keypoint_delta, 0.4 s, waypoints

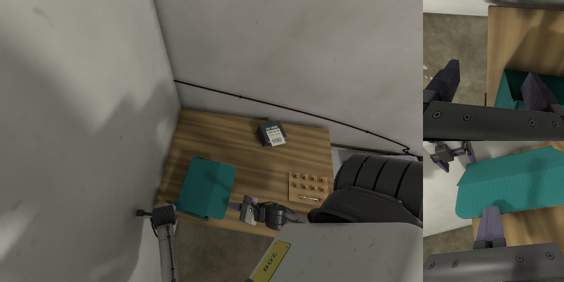R 85 806 69, -85 46 25, 29 0 96, 0. L -199 894 34, -16 99 6, 29 -1 96, 94. Base. Head -49 66. Camera 980, 0 91 41, 100 0 0

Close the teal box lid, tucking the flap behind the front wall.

R477517507499500495502500504 L501502501500500503498499494 B500500500
